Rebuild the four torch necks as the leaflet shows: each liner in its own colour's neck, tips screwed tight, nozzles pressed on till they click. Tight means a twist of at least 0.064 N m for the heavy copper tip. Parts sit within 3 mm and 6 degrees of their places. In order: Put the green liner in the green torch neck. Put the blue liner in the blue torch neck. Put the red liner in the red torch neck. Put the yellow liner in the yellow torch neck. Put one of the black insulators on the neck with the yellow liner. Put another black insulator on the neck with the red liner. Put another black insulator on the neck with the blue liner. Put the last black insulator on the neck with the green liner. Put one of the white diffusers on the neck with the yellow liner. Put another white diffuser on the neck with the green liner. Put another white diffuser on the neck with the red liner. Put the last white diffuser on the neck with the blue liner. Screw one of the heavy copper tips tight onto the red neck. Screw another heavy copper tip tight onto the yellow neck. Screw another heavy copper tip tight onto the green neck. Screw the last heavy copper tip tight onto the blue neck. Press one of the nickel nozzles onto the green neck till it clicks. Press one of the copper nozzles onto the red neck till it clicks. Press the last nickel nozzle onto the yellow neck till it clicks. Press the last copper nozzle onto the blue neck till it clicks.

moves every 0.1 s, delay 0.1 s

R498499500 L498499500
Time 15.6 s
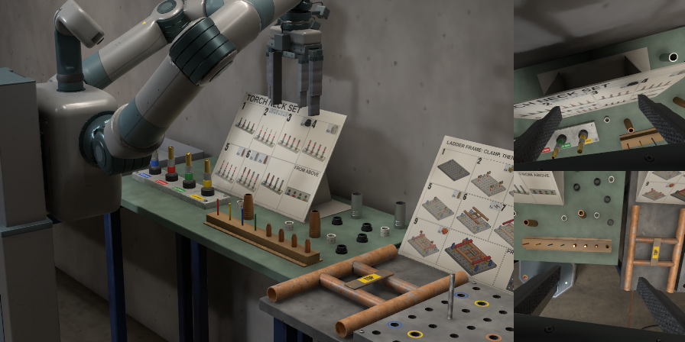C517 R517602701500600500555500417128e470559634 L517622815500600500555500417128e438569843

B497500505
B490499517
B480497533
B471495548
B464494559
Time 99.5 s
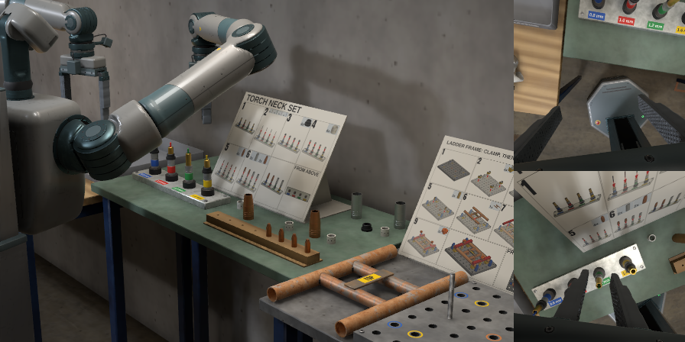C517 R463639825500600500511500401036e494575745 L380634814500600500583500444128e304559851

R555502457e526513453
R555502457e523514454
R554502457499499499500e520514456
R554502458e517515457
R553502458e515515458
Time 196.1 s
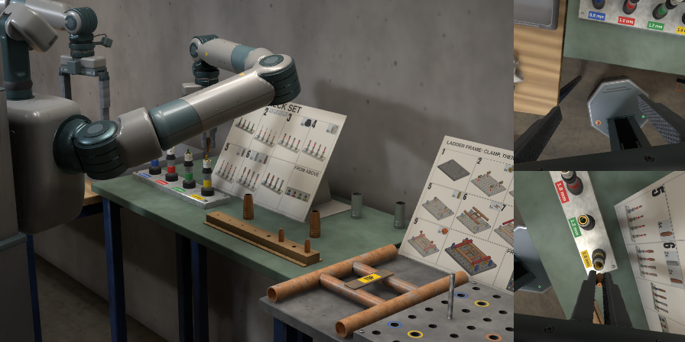C517 R462651805500600499597500525012e507591733 L380634814500600500583500444128e304559851

hold
hold
hold
hold
hold
R500499498
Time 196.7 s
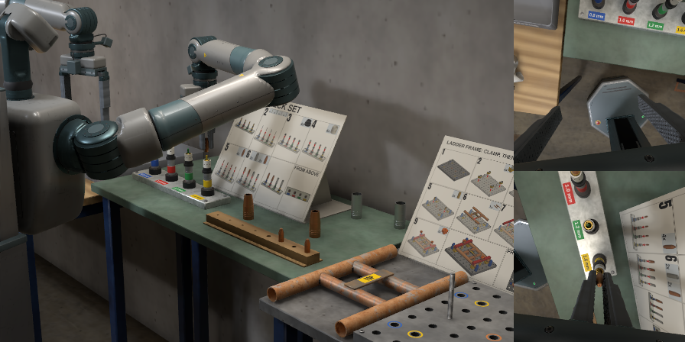C517 R462652806500600500595500531012e507592734 L380633813500600500583500445128e304559851

hold
R500499498
hold
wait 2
R499504499
R499508499
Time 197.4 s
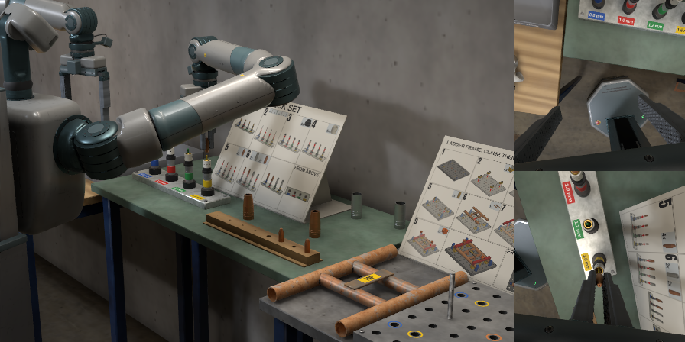C517 R462652806500600500595500531012e507592734 L380633813500600500583500445128e304559851

R499513499
R499514499
R499512499
R500509499500504500500
R500505499501522500500
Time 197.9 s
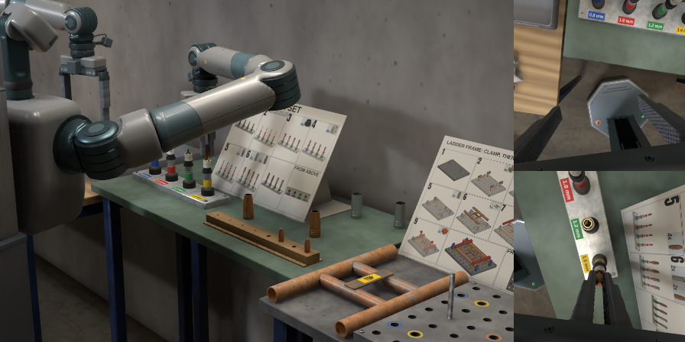C517 R462657806500600500595500531012e508595735 L380633813500600500583500444128e304559851

R499502499501543500500e498493499
R499500499500558500500
R499500499500564500500
R499500499500566500500e496488500
R499500499500566500500
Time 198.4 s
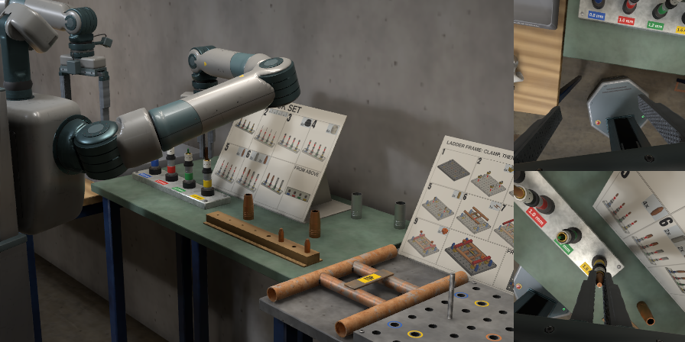C517 R462659806500600500595500470012e507592734 L380633813500600500583500445128e304559851

R499500499500566500500e495486500
R499500499500565500500
R499500499500565500500
R499500499500565500500e495487499
R499500499500566500500
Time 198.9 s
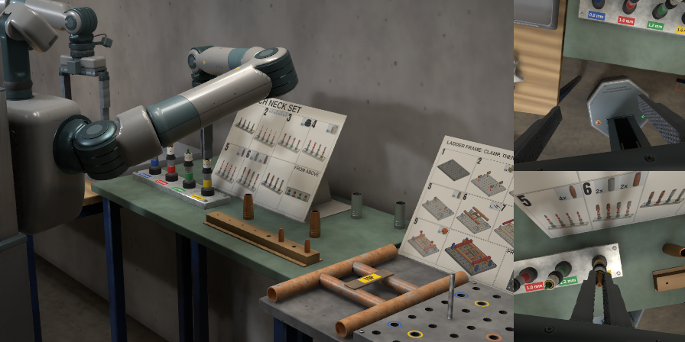C517 R462659806500600500526500403012e505586733 L380633813500600500583500444128e304559851

R499500499500566500500e494484499
R499500499501566500500
R499500499501565500500
R500500499500565500500e493485500
R500500499500565500500
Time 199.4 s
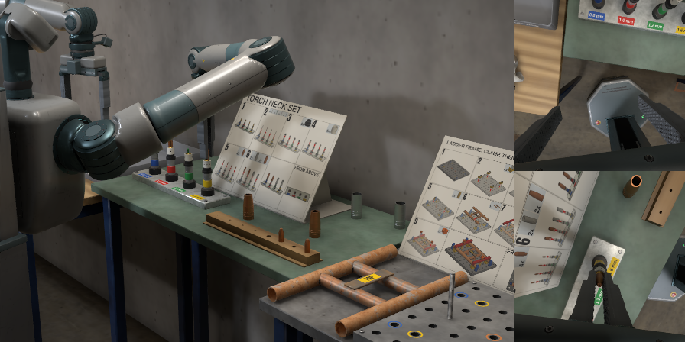C517 R462659806500600500432500427012e503580732 L380633813500600500583500444128e304559851

R500500499500566500500
R500500499500566500500e490483500
R500500499501566500500
R500500499501565500500
R500500499500565500500e488482502
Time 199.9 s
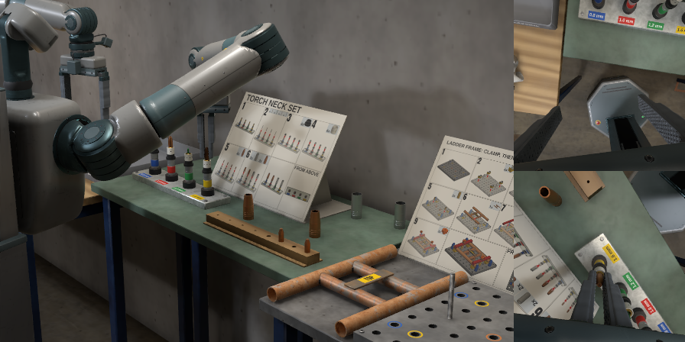C517 R462659806500600500402500519012e499572732 L380634813500600500583500444128e304559851

R500500499500565500500
R500500499500566500500
R500500499500566500500e484479503
R500500499500565500500
R500500499500565500500
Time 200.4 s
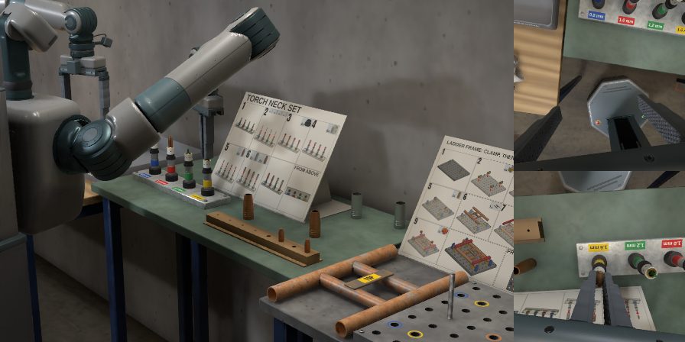C517 R462659806500600500463500593012e493563732 L380633813500600500583500444128e304559851

R500500498500565500500
R500500498500562500500
R500500499500543500500
R500500499500522500500
hold
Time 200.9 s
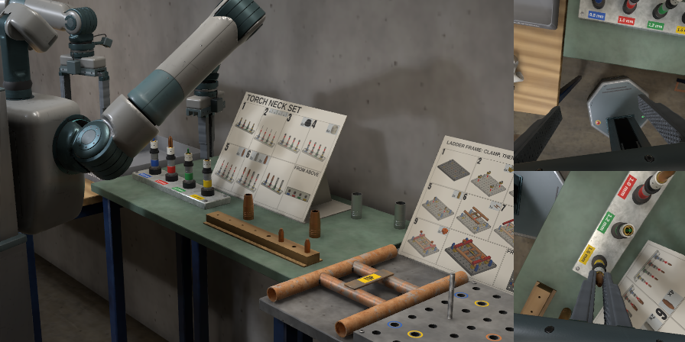C517 R462659806500600500552500585012e485554732 L379633814500600500583500445128e304559851

hold
hold
R500500499500500500510
R500500499500500500509
hold
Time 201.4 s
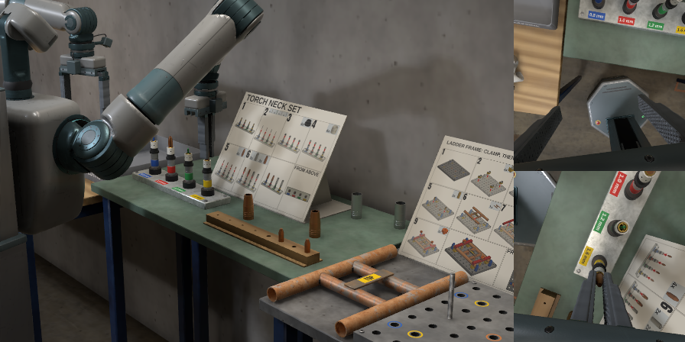C517 R462659806500600500557500582017e485554733 L379633814500600500583500444128e304559851

hold
R499498499500495499500
R498499499500476500500e522525499
R499499499500454500500e540549498
R501500499500440500500
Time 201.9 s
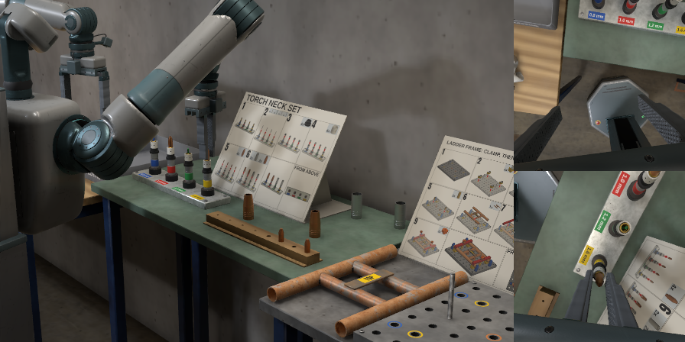C517 R462659806500600500550500587021e486555732 L379633813500600500583500444128e304559851

R502499499500434500500
R500498499500433500500
R498498500500432500500
R499499500500432500500
R500500500500432500500
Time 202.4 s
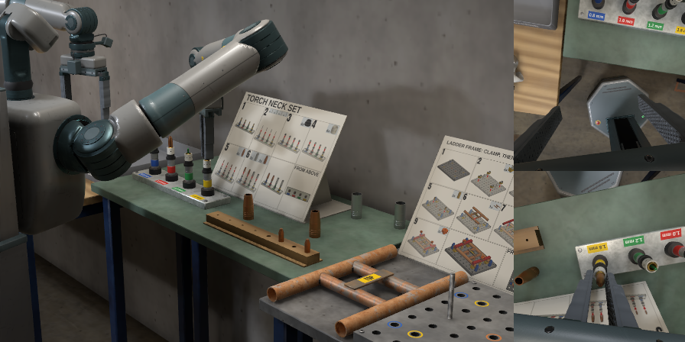C517 R462659806500600500456500590021e499572732 L380633813500600500583500444128e304559851

R500500499500432500500e509519502
R499499499501432500500
R498499499500432500500
R499499499500433500500e506516504
R499499499500433500500
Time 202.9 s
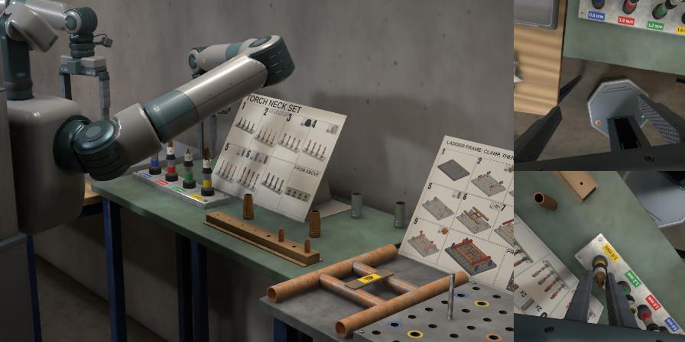C517 R462659806500600500400500507021e503581732 L380633813500600500583500444128e304559851

R500499500500432500500
R499499500500432500500e505515504
R499499499500432500500
R499499499500432500500
R499499499500432500500e503513504
